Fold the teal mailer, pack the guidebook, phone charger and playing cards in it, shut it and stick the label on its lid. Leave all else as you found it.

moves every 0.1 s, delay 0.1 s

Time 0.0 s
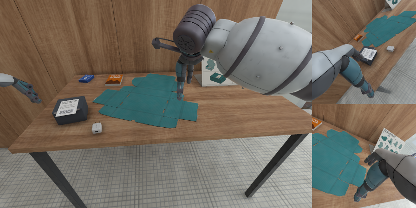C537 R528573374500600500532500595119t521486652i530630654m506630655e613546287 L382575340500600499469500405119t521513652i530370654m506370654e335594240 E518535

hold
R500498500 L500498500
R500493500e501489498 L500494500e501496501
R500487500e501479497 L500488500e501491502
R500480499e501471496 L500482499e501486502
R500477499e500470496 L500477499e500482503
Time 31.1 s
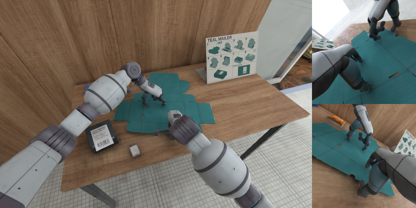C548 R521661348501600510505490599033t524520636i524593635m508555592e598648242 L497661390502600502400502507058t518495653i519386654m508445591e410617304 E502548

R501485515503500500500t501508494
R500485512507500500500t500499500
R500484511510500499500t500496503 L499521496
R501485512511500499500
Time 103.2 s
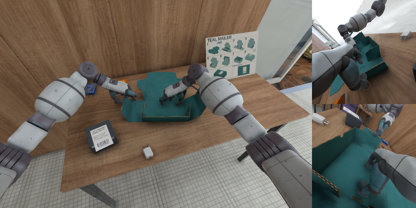C549 R524663392496600501400497500035t522521639i523598643m509554593e595616294 L460648384527596500404527500024t523471630i524407635m508446593e381615286 E502548

L517497503t500503503
Rt500499502 L517500502500500499500t500503502
L514506502500500506500t501503502
Rt500499502 L509515502499500511500
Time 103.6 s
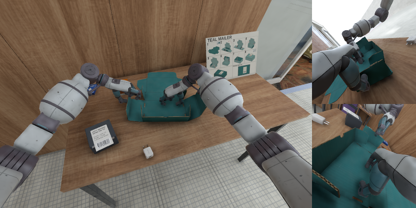C549 R524663392496600501400496500035t522520639i523598643m509554593e595616294 L467645384535594500406535500027t523474633i524407635m508446593e384618286 E502548

Rt500497503 L501519503499500515500t501502501
Rt501497503 L494518503500500516500
Rt501496503 L493512503500500512500
hold
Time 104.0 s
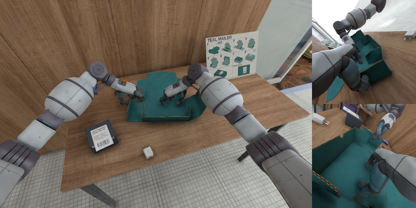C548 R524663392497600502400497500035t522521641i522598644m509554593e595616295 L467651384517598500402517500030t524477635i524407635m508446593e384615290 E502548

L498504502t500500499
Rt501495502i499514502
hold
Rt501495501
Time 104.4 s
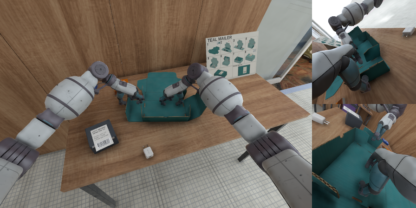C548 R524663392498600502400498500035t523521641i522598644m509554593e595616295 L466652384513599500401513500030t524477634i524407635m508446593e384615290 E502548

Lt501499500
Li500502500
Rt500495501 Li501505500
Ri498513501
Li501505500
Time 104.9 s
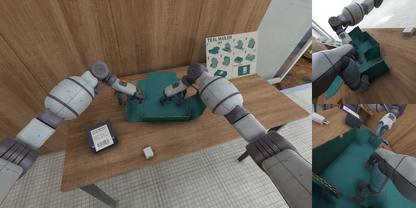C548 R524663392498600502400498500036t523520641i523598644m509554593e595616295 L466652384513599500401513500028t524477634i525410635m508446593e384615290 E502548

Li501505500
Ri499512502 Li500505500
Li500505500
Li500505500
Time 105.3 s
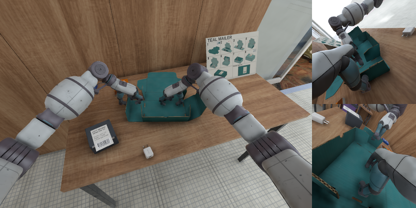C548 R524663392498600502400498500036t522520640i522599643m509554593e595616295 L466652384513599500401513500025t524477634i526415635m508446593e384615290 E502548

Ri499511502 Li501505500
Li501505500
Li501505500
Li501505500
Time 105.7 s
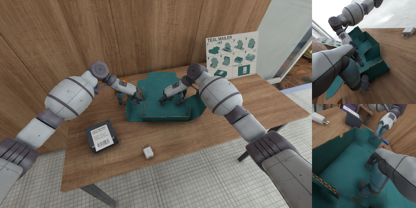C548 R524663392499600502400499500036t522520640i522599643m509554593e595616295 L466652384513599500401513500022t524477634i527422635m508446593e384615290 E502548

Rt501496501i499511503 Li500505500
Ri499510503 Li500505500
Li500505500
Li501505500
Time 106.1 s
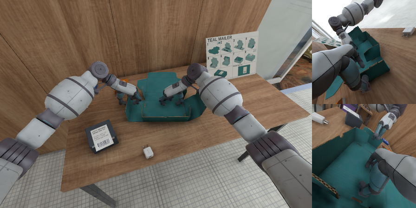C548 R524663392498600502400498500037t523519640i523598643m509554593e595616295 L466652384513599500401513500019t524477634i527428635m508446593e384615290 E502548

Rt500497501 Li501505500
Lt500499500i500500499
Ri499510503 Lt500496499i500502498m500500499
Rt500498501 Lt500491498i501506496m500500496
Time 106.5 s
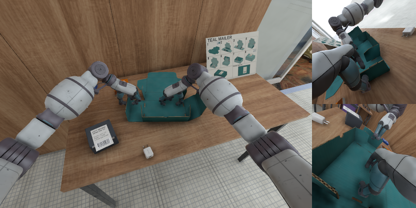C548 R524663392498600502400498500037t522519640i523598643m509554593e595616295 L466652384513599500401513500017t524476634i528432635m508446593e384615290 E502548

Lt501487497i502510494
Rt500498500 Lt501489497i502509495m500500496
Ri499509503 Lt501488497i502509497m500500496
Lt501489496i501508499m500500496
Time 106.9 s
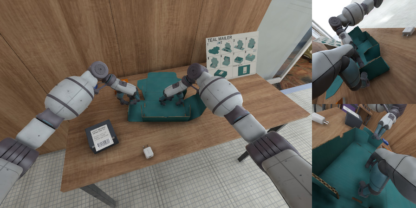C548 R524663392498600502400498500037t522519640i523598643m509554593e595616295 L466652384513599500401513500002t525466633i529441629m508446589e384614290 E502548

Lt500487495i501508498m500500496
Lt501487494i502509496m500500496
Lm500500496
Lt501487493i502509494m500500496
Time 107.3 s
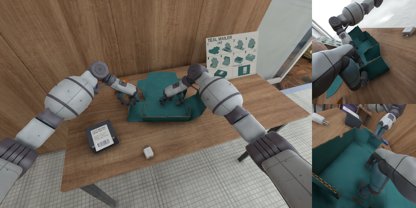C548 R524663392497600502400497500037t522519639i523598643m509554593e595616295 L465652384512599500401512500000t525464634i529443632m509445583e384614290 E502548

hold
Lm500499498
Ri499509504 L505497502500500503500
L508488503500500508500
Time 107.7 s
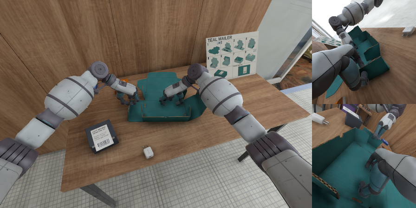C549 R524663392497600502400497500037t522519639i523598643m509554593e595616295 L465652384512599500401512500000t525463635i529443632m509445580e384614290 E502548

L512479504499501511500
L514477504499501512500
Ri499510503 L517478504500500511500
L520481504500500509500
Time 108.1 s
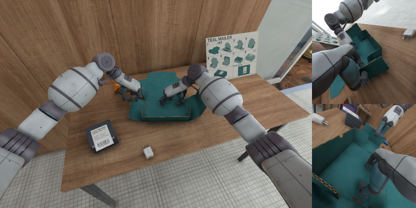C548 R524663392497600502400497500037t522518640i523597644m509554593e595616295 L469644384496600500400496500000t525463634i529443631m509445579e385609296 E502548

L523485504499500508500
L526487504499501508500
L527489504500501509500
L529491504500500509500e521487522
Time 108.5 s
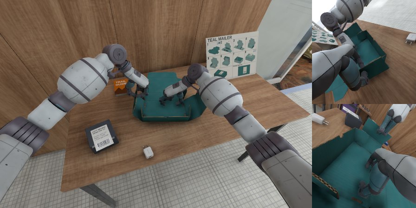C548 R524663392497600502400497500037t522518640i523598644m509554593e595616295 L476638384485599500401485500000t525463634i529443631m509445579e391605304 E502548

L529495504500500508500
L528497504499500507500
L522499504
L512501503500500502500
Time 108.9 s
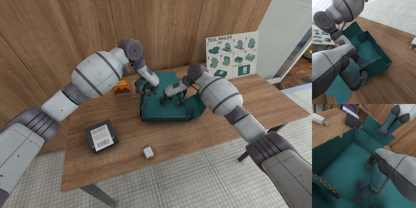C548 R524663392497600502400497500037t522518640i523598644m509554593e595616295 L487635384473596500404473500000t525463634i529443631m509445579e400601311 E502548

hold
hold
L488501503499501495500t500491496i502506496
Ri499509502 L477501503499501491500t500497499i501502499
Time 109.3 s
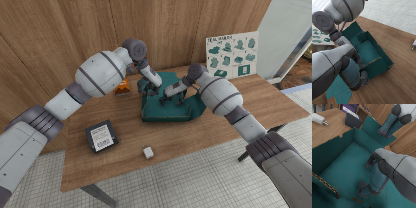C549 R524663392497600502400497500037t522519639i523598644m509554593e595616295 L489635384472596500404472500000t525463634i529443631m509445579e402600313 E502548

L468504503500500489500t500501500i500499500
L467507503500500489500
Rt499497501 L468510503499500490500i499499500
L470508503499500490500t500501500
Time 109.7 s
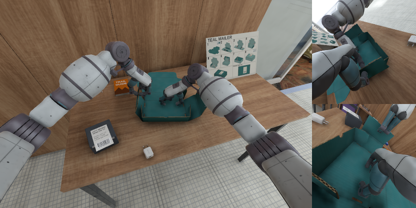C548 R524663392497600502400497500037t522519639i523598643m509554593e595616295 L479635384485599501401485500000t525464634i530442632m509445579e393603306 E502548

L477492502499500492500t500503499i499497501
L484473502500500494500t500506499i498489502m500501504
Rt500497501i499508503 L493462502500500495500t499506500i497482503m500502506
L496466502499500496500t499507500i497480502m500501509
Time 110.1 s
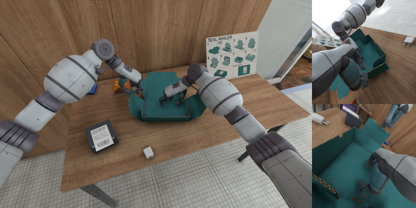C549 R524663392497600502400497500037t522518639i523598643m509554593e595616295 L470629384497600501400497500008t525469633i528435633m509445581e385604300 E502548

L498479503t499505500i498484502m500499506
Lm500499507
Lt500499499
L500503502t500498500
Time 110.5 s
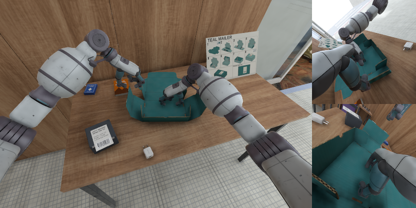C549 R524663392497600502400497500038t522518639i523598643m509554593e595616295 L469621384500600500400500500023t524474634i526416635m509445590e384601302 E502548

Ri499508504 Lt500497500
R500512499t499497501 L503504511500500501500t500497500m500500501
R501500499500500498500t499496501 L508508526502500502500t500497500
R501492492500500499500t500498501i499509503e511498496 L514511541503500503500t500497500
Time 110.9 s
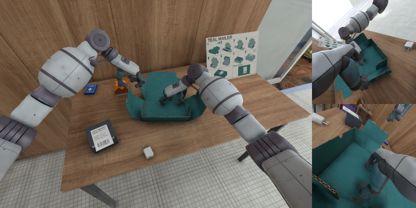C548 R524662392497600501400497500040t522516640i522598644m509554593e595616295 L470622386499600500400499500019t524471633i526416636m509445592e385601302 E502548

R501488479t501502501 L518513549504500504500
R501489470500499498500t501503501i501497498 L519513552504500504500
R501497469499500498500i501493497 L519516551505500505500
R500505478498500498500i501493497 L516525544505499504500
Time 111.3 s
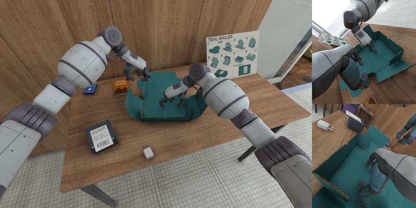C549 R524658382499600502400499500041t523518641i522603646m509554593e601617289 L476627405495600504400495500017t524468633i526416636m509445593e398597312 E502548

R500511490t500501501 L511541532504499503500e527499511
R500515498 L505551518e517508502
R500515500i500499500 L501548508502500501500e510513497
R500515499 L500541501e505515494
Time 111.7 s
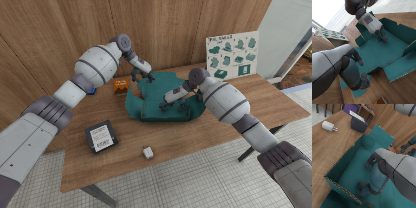C549 R524662379500600500400500500037t523519642i523598643m509554593e603619286 L480642416491599507400491499017t524468633i526416636m509445593e411595317 E502548

R500517499 L500535499
R500520499 L500527500
L500515502
L500506503
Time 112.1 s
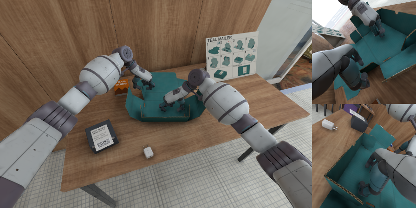C548 R524663380501600501400501500037t522519641i523599643m509554593e603619287 L480654417491599508400491499017t524468633i526416636m509445593e413600317 E502548

Ri500498501
hold
Lt500499500i500502500
Rt500500501i500498502 Lt500496500i501505500
Li501505500
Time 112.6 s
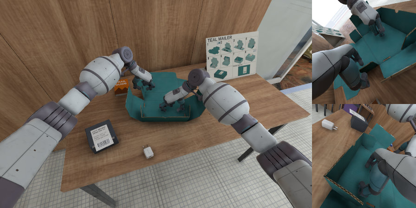C548 R524663380501600501400501500038t522518641i523598643m509554593e603619287 L480654417491599509400491499016t524468633i526417636m509445593e413601316 E502548

Lt500496500i501505500
Ri500498502 Li500505500
Lt500498500i500505500
Lt499498500i500505500
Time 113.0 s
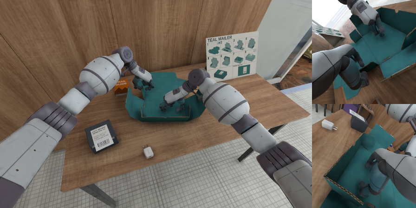C548 R524663380500600501400500500038t522518641i523598643m509554593e603619287 L480654417491599509400491499008t525463634i527424636m509445593e413601316 E502548

Rt501501502 Lt500497500i501505500
Lt500496500i501505500
Lt500496500i501505500
Lt500496500i501505500
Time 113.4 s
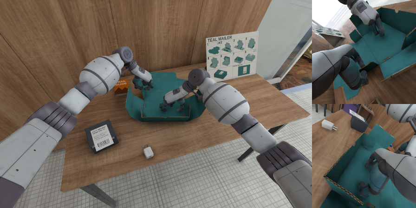C548 R524663380500600501400500500038t522518642i523597643m509554593e603619287 L480654417491599509400491499002t524460634i527430636m509445593e413601316 E502548

Lt500495500i500505500
Lt500495500
Lt500495500
Ri500499502 Lt500495496i501506496m500500499
